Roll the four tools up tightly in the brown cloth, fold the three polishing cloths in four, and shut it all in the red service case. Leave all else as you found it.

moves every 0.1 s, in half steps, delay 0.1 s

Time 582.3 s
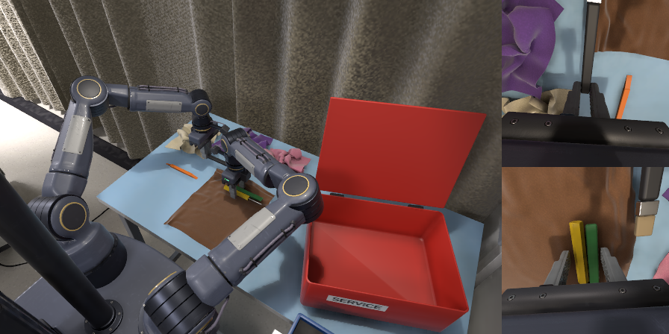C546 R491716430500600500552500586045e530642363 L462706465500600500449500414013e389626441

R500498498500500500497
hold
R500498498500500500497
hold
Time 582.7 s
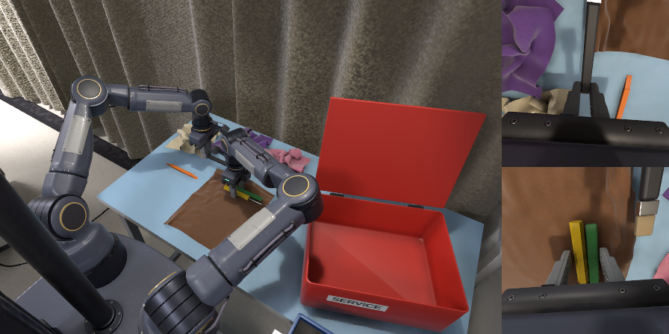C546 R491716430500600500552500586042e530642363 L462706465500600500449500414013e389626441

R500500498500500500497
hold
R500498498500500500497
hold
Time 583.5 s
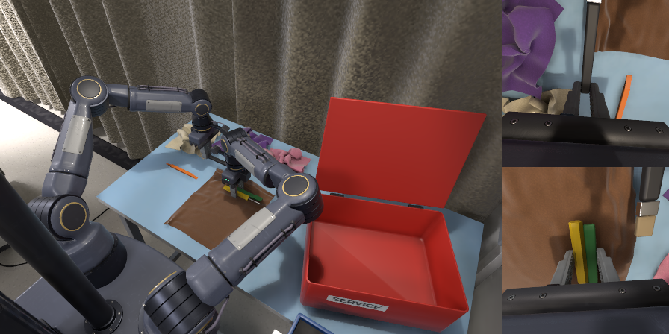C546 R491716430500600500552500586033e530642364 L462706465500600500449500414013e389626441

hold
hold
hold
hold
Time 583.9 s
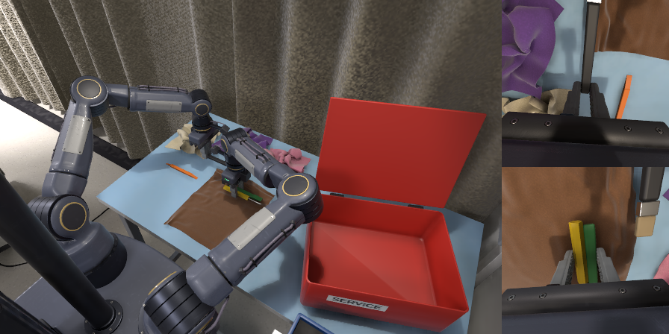C546 R491716430500600500552500586033e530642364 L462706465500600500449500414013e389626441

hold
hold
hold
hold
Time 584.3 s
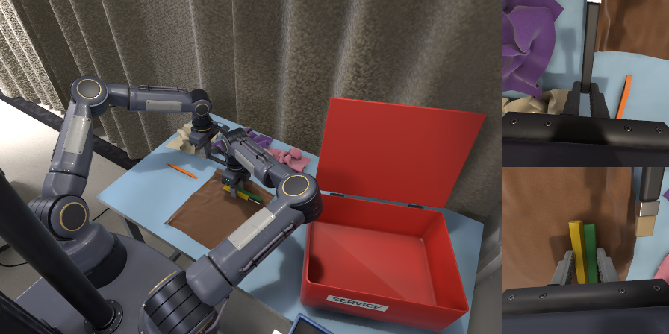C546 R491716430500600500552500586033e530642364 L462706465500600500449500414013e389626441

hold
hold
hold
hold
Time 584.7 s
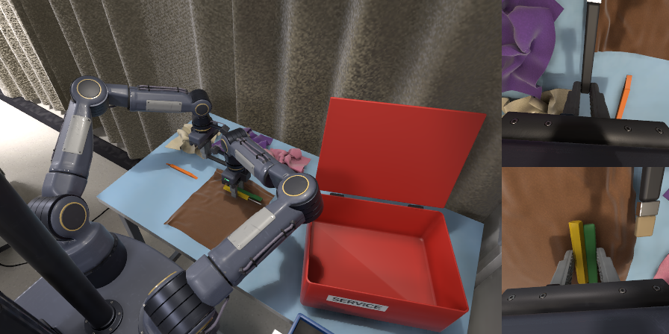C546 R491716430500600500552500586033e530642364 L462706465500600500449500414013e389626441

hold
R500498498500500500497
hold
hold
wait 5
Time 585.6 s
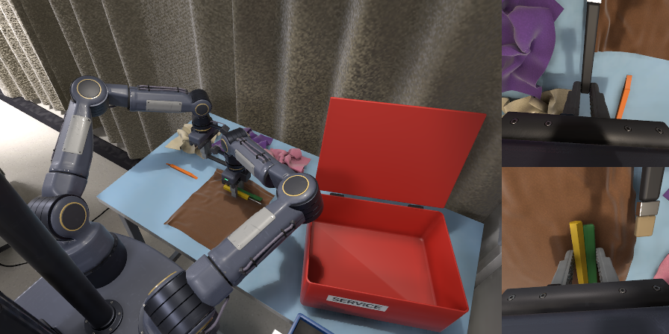C546 R491716430500600500552500586031e530642364 L462706465500600500449500414013e389626441

hold
hold
hold
hold
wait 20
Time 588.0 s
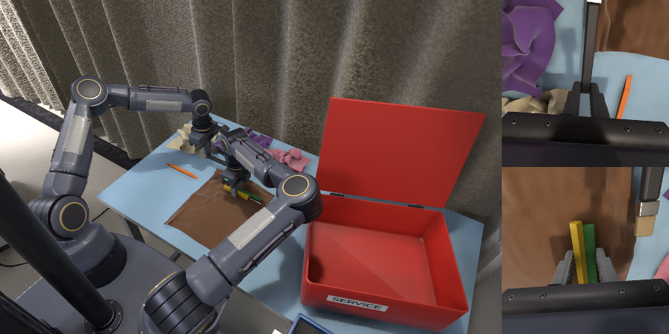C546 R491716430500600500552500586031e530642364 L462706465500600500449500414013e389626441

hold
hold
hold
hold
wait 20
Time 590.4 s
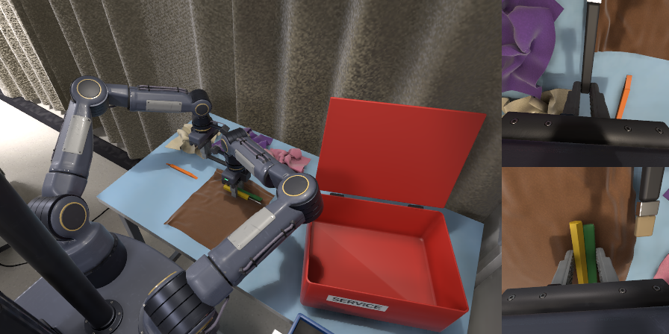C546 R491716430500600500552500586031e530642364 L462706465500600500449500414013e389626441

hold
hold
hold
hold
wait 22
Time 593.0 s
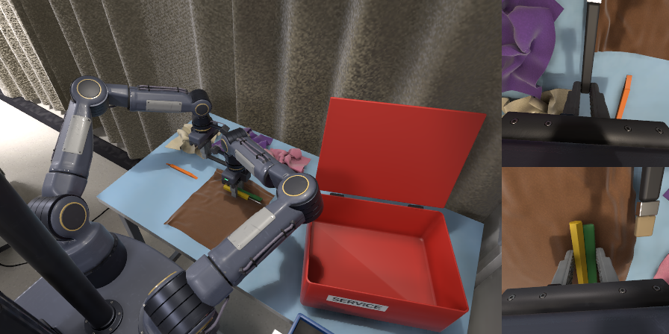C546 R491716430500600500552500586031e530642364 L462706465500600500449500414013e389626441

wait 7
R500494498
R500492498
R500490498
R493490495502500502500
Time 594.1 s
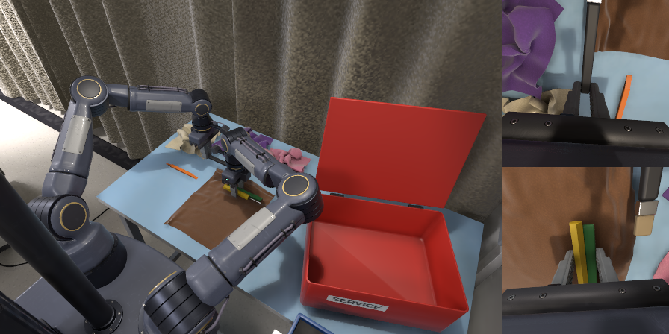C546 R491715430500600500552500586031e530642363 L462706465500600500449500414013e389626441

R489490494
R483494493
R476496492e495504507
R474498490500502500500e495508509
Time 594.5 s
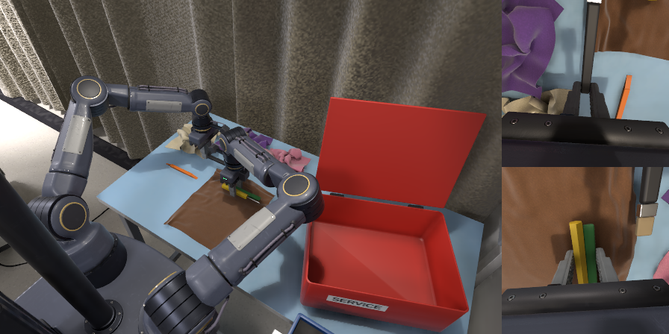C546 R489714429500600501552500586031e530641363 L462706465500600500449500414013e389626441

R474500490e493502509
R476500492e493498507
R480500491e493500507
R486502492500502500500
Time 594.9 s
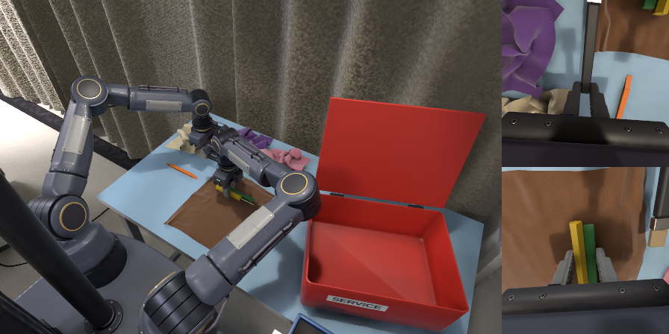C546 R484714427500600501552500585031e529641365 L461706465500600500449500414013e389626441

R491504495
R496506499
R500506498
hold
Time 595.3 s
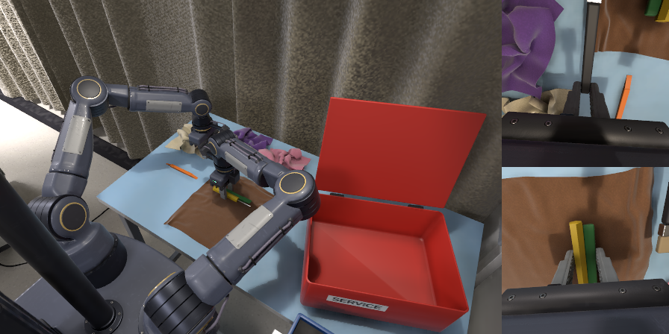C546 R482715427500600501553500585031e529641365 L461706465500600500449500414013e389626441

R500502498
hold
hold
hold
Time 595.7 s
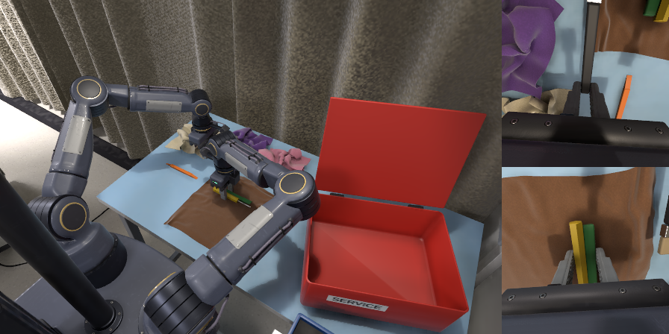C546 R482716427500600501553500585031e529641365 L461706465500600500449500414013e389626441

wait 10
R500498498500500498511
R500494498 L498498498
R500488498 L498498498500498502500
R500480498
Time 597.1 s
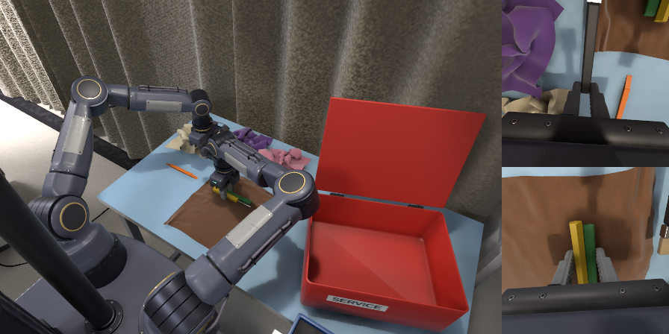C546 R482715427500600500553500585042e528641365 L461706465500600500449500414013e389626441

R500474498
R500468498
R504470497500506500500 L499498494
R510472496500512500497 L501498492
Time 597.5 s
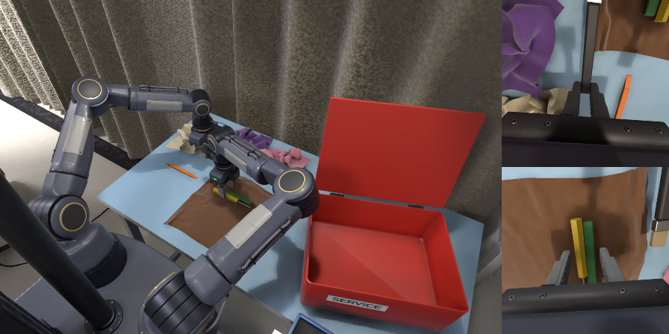C546 R482711427500600500553500585042e528638365 L461706465499600500449500414013e390626441

R518480497500522500500e507496491 L502498487
R526486497500528500500 L503498481
R532492496500534500500 L504498479
R534492496500538500500 L504498477
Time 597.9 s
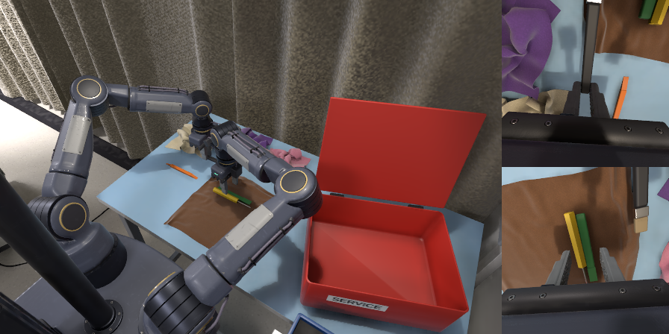C546 R486707427500600500566500575039e529636362 L462706462499600500449500414013e390625441

R534492496500540500497 L502498477
R534492496500538500500 L502500477
R534490496500538500497e510496486 L502500479
R534492496500538500500e510498486 L504500477498500500500
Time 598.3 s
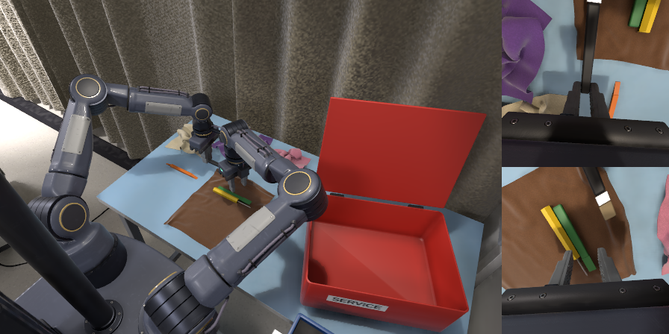C546 R494705426500600500584500554033e531633358 L463706458499600500449500414013e390624440

R534492498500538500497e508498486 L504498477
R532492498500538500500e506494487 L506500477
R530492497500538500500e506496489 L506500477
R528496497500538500500 L510500474
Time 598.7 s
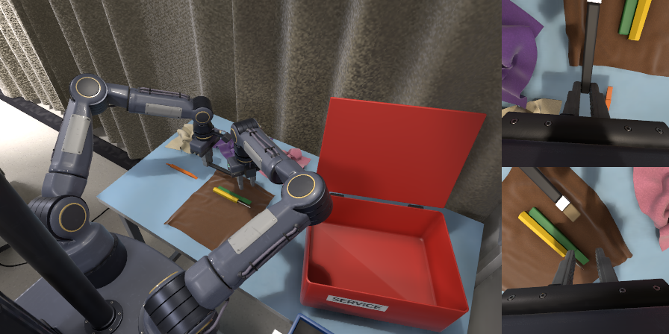C546 R500704426500600500596500529030e533632355 L464706454499600500449499414013e391623440

R528500497500538500500 L511500472500502498500
R526500499502538500500 L515500469
R522500500502538500497 L515502469
R522500498500538500500 L517502469
